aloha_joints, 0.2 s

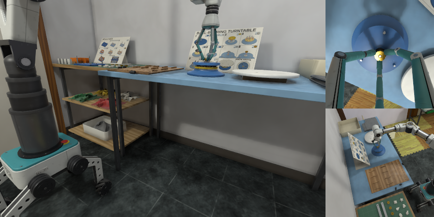R joints 109 69 -103 66 94 -89 83, 581 -670 865, 0 0 -100, 7 -100 0, 21, tips 0 -17 198, 15 9 199, -14 8 199. Torso joints 249. Base. Camera -274 -919 879, 81 49 -33, 52 -85 2
[1.895, 1.196, -1.789, 1.158, 1.645, -1.562, 1.457, 0.12, 0.000, -0.017, 0.198, 0.015, 0.009, 0.199, -0.014, 0.008, 0.199, 0.249, 0.000, 0.000, 0.000]

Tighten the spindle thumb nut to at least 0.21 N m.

[1.907, 1.192, -1.807, 1.153, 1.654, -1.558, 2.108, 0.03, 0.000, -0.004, 0.195, -0.002, -0.003, 0.192, 0.003, 0.000, 0.192, 0.249, 0.000, 0.000, 0.000]
